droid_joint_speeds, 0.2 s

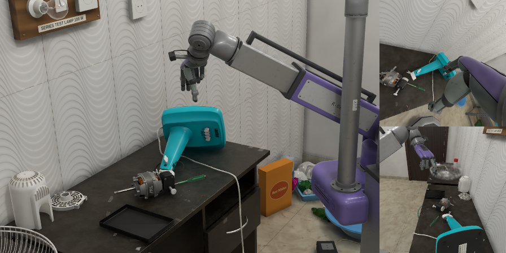R joints -86 120 172 -40 -109 63, 203 584 347, 1 -2 -100, 100 9 1, 90, tips 15 -5 122, 24 99 120, 6 100 123, -9 32 79, -19 32 71. Torso joints 468. Camera -1461 875 898, 92 -16 -37, -19 -98 -5

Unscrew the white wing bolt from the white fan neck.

[0.22, -0.21, -0.059, 0.28, 0.67, -0.91, 0.23, 0.000, 0.036, 0.000, 0.000, -0.024, 0.004, 0.000, -0.035, 0.000, 0.000, 0.000, 0.000, 0.000, 0.000, 0.000, 0.000]
